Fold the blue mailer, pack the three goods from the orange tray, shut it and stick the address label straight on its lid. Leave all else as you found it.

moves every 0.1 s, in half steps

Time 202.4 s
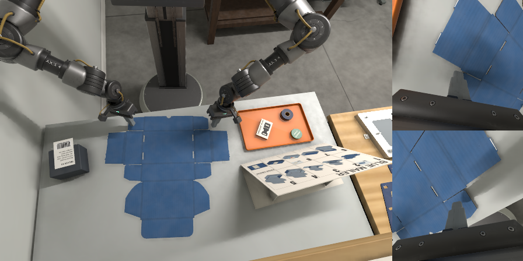C569 R438719337522594475410530531000e370618356 L529719338479594474410471468000e593618376

R482502496500500513500 L502502501501498488500
R465506490500498526500 L503506502501496476500
R455506486498498532500 L502506501502494468500
R454506487499498534500 L503506502501494466500e425492450
R457506490500498533500 L503506502500494467500
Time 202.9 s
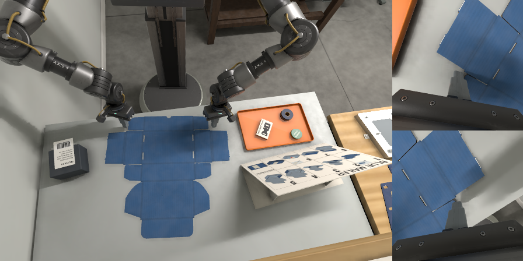C569 R429720335501597474405509529000e377616353 L530720339500597474407490464000e582617368

R465510490501498528500 L503510502501496470500
R478518493499500517500 L502518501500498480500
R494524498498500509500 L497524500
R510520500 L487520500
R523508503 L477508500
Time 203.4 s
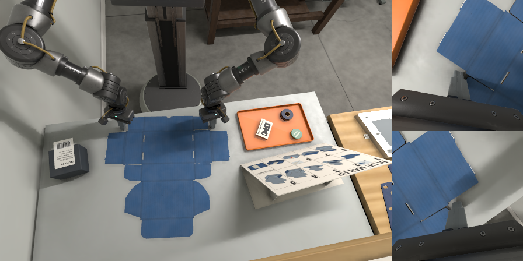C569 R426724334491596474404499529000e384618352 L529724339511596474407501463000e571620363

R526502500e524502496 L476502499
R516500499e518498496 L483500499
R513498500e511492496 L488498499
R511494499501500496500e501494498 L488494499500500503500
R513490500500500490500 L490488500501500508500
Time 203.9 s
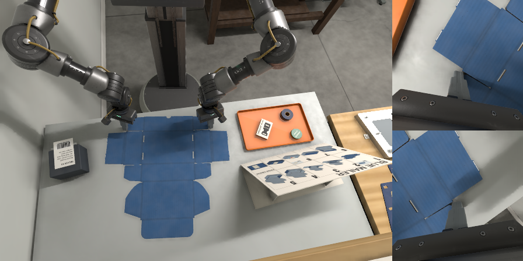C569 R428724334490596474404498529000e388617351 L527724339512596475407502462000e568620362

R512486501500500487500 L490486500500500513500
R512490501500500487500 L490490500499500512500
hold
hold
hold
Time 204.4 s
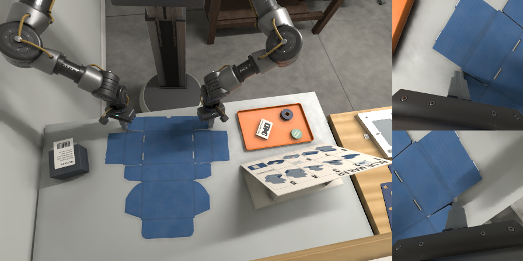C569 R428722334495596474404503529000e384616352 L527722339508596475407498462000e572619363

R512494501501498483500 L488494499500500520500
R514488501502498468500 L486490499498500532500e564496532
R513488503501500473500 L487488500499500527500e555494527
Le523498513
hold
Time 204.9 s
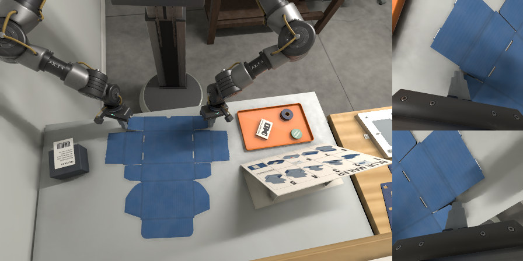C569 R429721334508596474405515529000e374616354 L526721339495596474409485462000e581619368

hold
hold
R510500500
R513498500502498491500 L488498499498502509500
R517492501502498478500 L483492499498502522500
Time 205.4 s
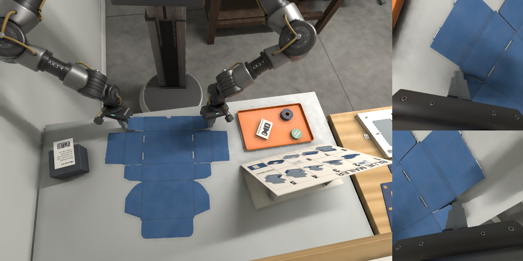C569 R429721334510596475406517528000e373616355 L526721339492596474409482463000e581619368

R520486500501496470500 L478486498498504529500
R520488500500498474500 L480488500499504524500
R517494501500498487500
hold
hold
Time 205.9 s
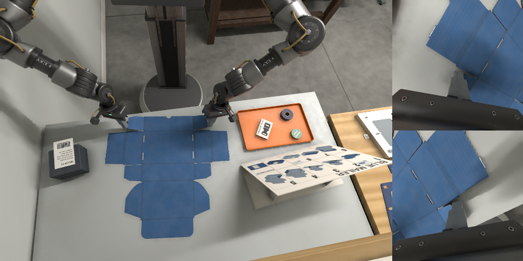C569 R430719334521595475408528527000e365616358 L525719339481594473411472464000e589619373

R520494500500498487500 L483496499499502512500
R526486500500496477500 L476488499498504522500
R534480501500494477500 L467482497498506522500
R540482501501494483500 L460482499498506516500
R544488499499492489500 L457488497497508510500
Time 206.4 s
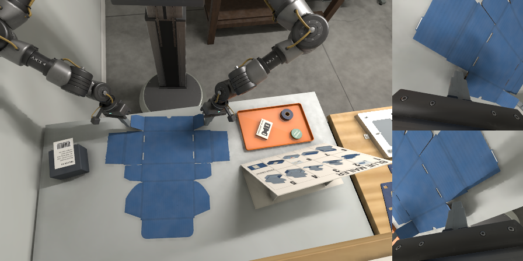C569 R436715334533591476411539524000e361617360 L519715338469591472414461467000e592619376

R544488499496492495500 L458488495498508506500e484494485
R550488504497490498500 L452488496496510502500
R555492505497492500500 L446492498497508498500
R556506503496494505500e562502475 L441506497498508493500
R558520500497494510500 L440518496497506490500
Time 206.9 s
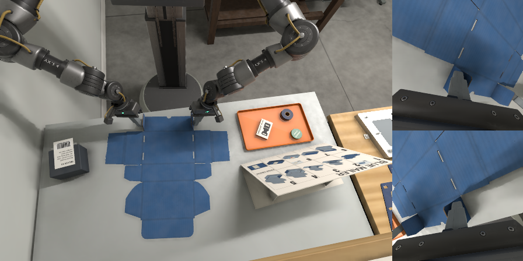C569 R449714335534591476409539517000e370617356 L506714337468591473411461475000e583619370

R550530501497496513500 L450530496499502489500
R543534500499498514500 L461536498500500487500
R541530499500500510500 L459530494501500488500
R546522496499500507500 L453522492501500493500
R534518496499500502500 L465518493
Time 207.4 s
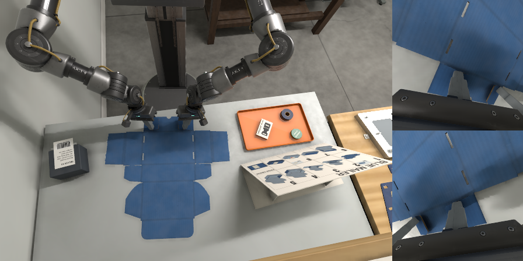C569 R460721334527593476406531515000e388621352 L495721336476593473408469475000e567624363

R517516498500500497500 L484518498500500503500
R503512500
R497504500 L502506501
R478486503502502507500 L524486506501498493500
R449462506502504514500 L550462511501496486500e516454492
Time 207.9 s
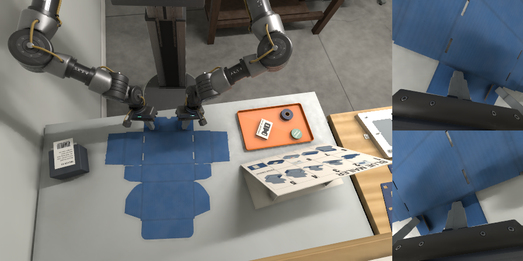C569 R457719334524594476405528517000e388620352 L499719336479594473408472474000e567622362

R429444503500508520500 L571446510502492481500
R426444504500512520500 L572444508503490480500
R450464499502510514500e492458494 L549464505503492487500
R478486498e501476496 L522486502502496494500
Re504492498
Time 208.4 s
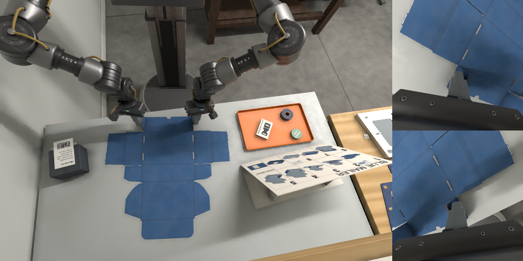C569 R447712335513596475404519522000e385611350 L509712338489596473407481469000e570614362

hold
hold
R473502469498502506500 L528502471499498494500
R450506434499502512500 L555504439501496488500
R445512404499504514500 L564512411501496486500
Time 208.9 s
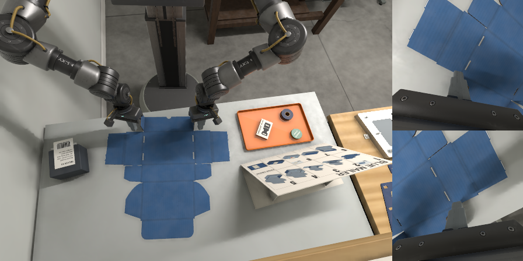C569 R441712326508596474404514523000e385611351 L516712330495596474407486467000e570613362

R459520397500504513500 L552518401501496486500
R464522396499504514500 L545522400501496486500e457502484
R466520397499504514500 L543520399501496486500e444504481
R469518397499504514500 L543518399498496486500
R469520397499504514500 L542518401498496486500
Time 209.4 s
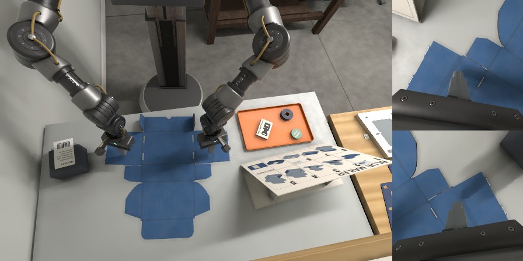C569 R432717300496597475404503527000e395613349 L527717305507597475407497464000e560614358

R473520408497502513500 L537520413500496487500
R475518418497502513500 L533520422500496487500
R484522442498502509500 L523522444
R495528468 L509528469
R507526488 L494526488497500498500
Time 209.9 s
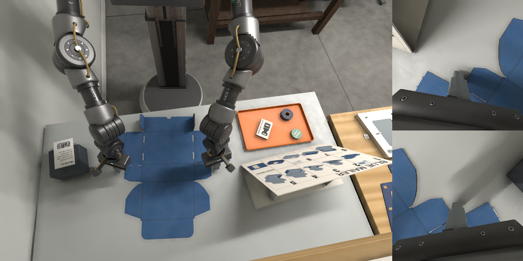C569 R428723285489596474404496528000e415625352 L533724290514596475407503462000e542623356

R521514499 L480516497
R526504500 L476504499
R522502502499500502500 L477502500
R513500500 L484500501
R512494501 L487496500502500501500
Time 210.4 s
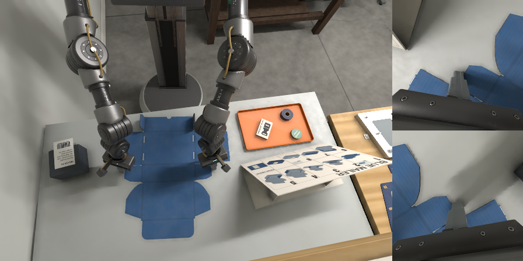C569 R431724285487596474404495529000e422628355 L530724290516595475408505462000e537625357

R509492502501500496500 L488490499501500506500
R507488501501500488500 L490486500500500513500
R509486502502498478500 L492486501500502520500
R510482500501498470500 L490484503499502530500
R512482501501500463500 L489482501497500536500
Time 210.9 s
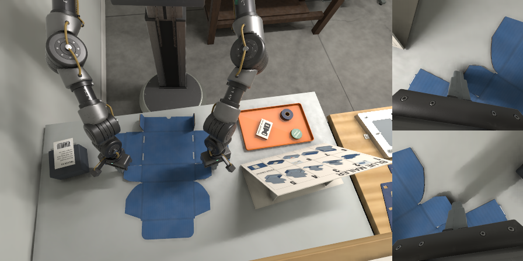C569 R431721285500597474404508529000e411623352 L529721290502597474408492462000e546622357

R512482501502500461500 L487480500498500539500
R512484501502498471500 L487484500499500530500
R512490501501498483500
R509496502
hold
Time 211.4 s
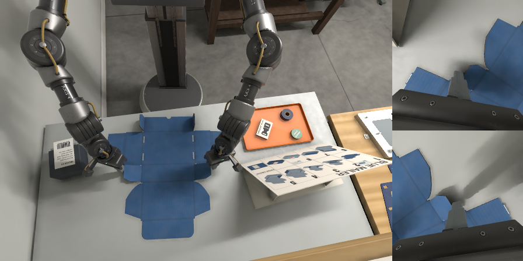C569 R432719285516595475407523529000e398621351 L529719290487596473410478462000e557621359

hold
R512492501500496487500 L487492500499506514500
R519484502500492474500 L480484500498508526500
R527478501499492472500 L473476499497508530500
R536478503500492477500 L464476497496508525500
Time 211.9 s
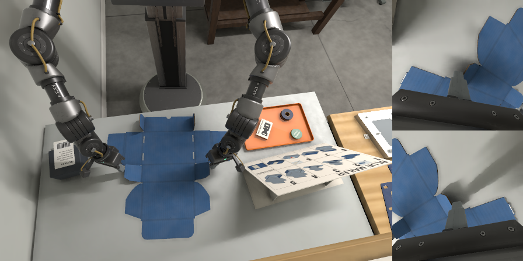C569 R434715285529592475410535525000e391621351 L526715290473592473413464466000e562621360

R549482502499492484500 L453482499496508515500
R560488504497490490500 L441490497497510508500
R564498502498490496500 L441496495498510503500
R564504502497492500500 L441500495497508500500
R562510502496494505500 L438510498496506495500
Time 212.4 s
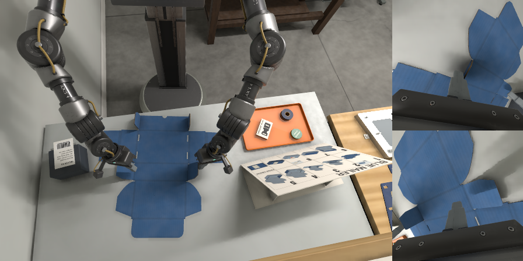C569 R449714285535590476410540518000e396621351 L512714289467590473412460473000e559621359

R560518504495494509500 L440518499497506490500
R549528502499496512500 L450528499500504487500
R540534501499498514500 L460534497501502486500
R542532498499500512500 L456532494501500488500
R546524496499500507500 L453526492
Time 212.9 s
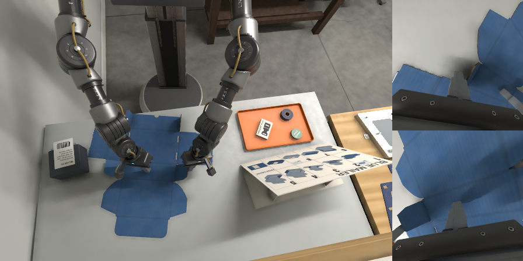C569 R461721285527593476406532515000e416626353 L502719287476593473408469475000e542625357

R534516496 L454524497
R512516497500502497500 L464532500499502502500
R493516492500502497500 L481526495
R488504496 L499500494498498499500
R478478506499502507500 L528472506501496493500
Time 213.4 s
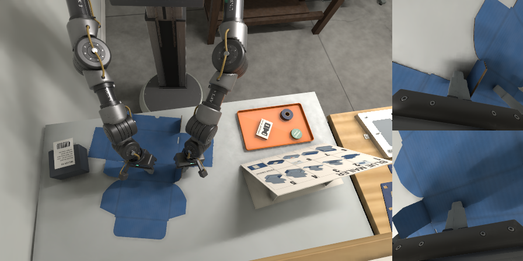C569 R462723285528593476407532516000e426631356 L496723287475593473408469475000e533628358

R453454509501504516500 L559452513501494486500
R436440504500506520500 L575442510502492481500e563434483
R429444500502510520500 L571448507505490481500e544440489
R449464501503508512500 L548464504503492487500e523464490
R477484500501504506500
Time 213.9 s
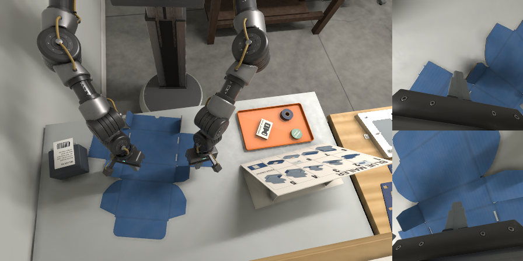C569 R449712285514596475404519522000e410618350 L511711289489596473407481469000e546616355

hold
hold
hold
R489508527500502500500 L522500527500504500500
R477514556 L535502555500510500500
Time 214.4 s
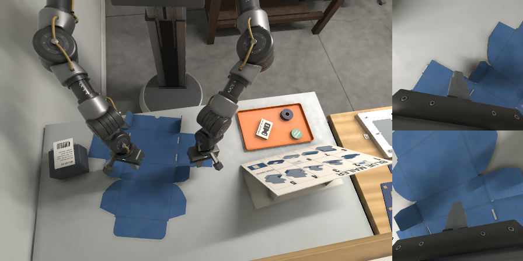C569 R448713288513596475404519523000e408618350 L514712292489596473406481470000e548615355

R472516572500504500500 L498508564500512500500
R474514573 L436512557500514500500
R472516572500504500500 L393518546500512500500
R467520568 L382520540500512500500
R473524560501502498500 L387522538500512500500
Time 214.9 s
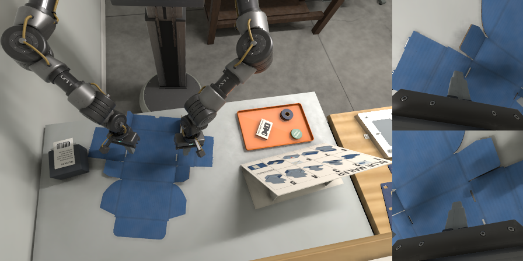C569 R441717306512596474405519525000e388619351 L495716304486596475404481481000e549617356

R482526549 L399524535500512500500
R492528529500502500500 L429532526
R499528512 L461536515
R499524502500500500500 L488532503
R501518498 L499524502
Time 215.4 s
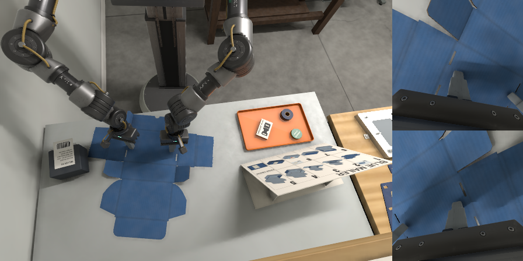C569 R439723311512596474405519526000e384623353 L483723309485596475403481485000e536624356

R502510501
L500504503
hold
hold
R500504500
R507504501 L506504502
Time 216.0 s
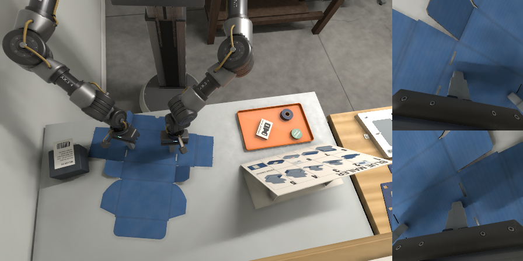C569 R439724311512596473405519526000e384624353 L483724309485596475403481485000e536624356

R520504503500498500500 L519504508500498500500
R536504505500494500500 L536506513500496500500e536494500
R551504506500492500500 L551506516500494500500
R561506507501492498500 L561506519503492500500
R565506508501492498500 L566506519503492500500
